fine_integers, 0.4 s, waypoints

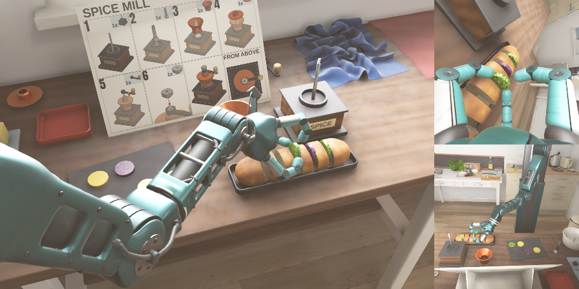R 461 -437 67, 6 -85 -52, -85 -32 42, 42, tips 0 -33 137, 20 12 134, -27 16 138. Base. Camera -111 -169 681, 71 -12 -70, -19 -98 -3
46081,-43742,6670,19344,-10384,6521,4217,0,-3340,13736,2000,1155,13382,-2742,1583,13753,0,0,0

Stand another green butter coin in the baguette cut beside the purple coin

46087,-43952,5973,20557,-11078,5866,3773,0,-3240,13636,1999,1204,13431,-2641,1382,13658,-55,0,12
